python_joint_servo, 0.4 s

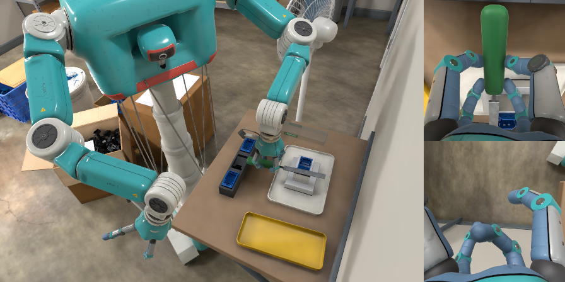R joints 60 29 -61 60 55 -104 -29, 516 -287 119, -17 -39 -90, 35 83 -43, 71, tips 0 -102 103, 32 0 123, 0 -17 79, -32 0 123. L joints 58 32 -72 81 -113 78 -131, 469 147 72, 0 -1 -100, -98 19 0, 33, tips 0 23 122, 24 0 122, 0 -24 122, -23 0 122. Torso joints 614. Base. Camera 915 -251 813, -63 29 -72, 52 85 -10
right.servo_j([1.047, 0.511, -1.060, 1.052, 0.965, -1.817, -0.506])
right.gripper.move(0.071)
right.move_thumb(0.000, -0.102, 0.103)
right.move_index(0.032, 0.000, 0.123)
right.move_middle(0.000, -0.017, 0.079)
right.move_ring(-0.032, 0.000, 0.123)
left.servo_j([1.010, 0.559, -1.254, 1.419, -1.980, 1.355, -2.286])
left.gripper.move(0.033)
left.move_thumb(0.000, 0.023, 0.122)
left.move_index(0.024, 0.000, 0.122)
left.move_middle(0.000, -0.024, 0.122)
left.move_ring(-0.023, 0.000, 0.122)
torso.move(0.614)
base.move(0.000, 0.000, 0.000)

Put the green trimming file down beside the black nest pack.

right.servo_j([1.048, 0.510, -1.061, 1.050, 0.965, -1.816, -0.507])
right.gripper.move(0.072)
right.move_thumb(0.000, -0.102, 0.102)
right.move_middle(0.000, -0.017, 0.080)
left.servo_j([0.996, 0.561, -1.262, 1.481, -1.984, 1.363, -2.232])
left.gripper.move(0.018)
left.move_thumb(0.001, -0.002, 0.108)
left.move_index(-0.014, -0.002, 0.095)
left.move_middle(0.003, 0.013, 0.097)
left.move_ring(0.013, -0.002, 0.098)
base.move(0.000, 0.000, 0.001)
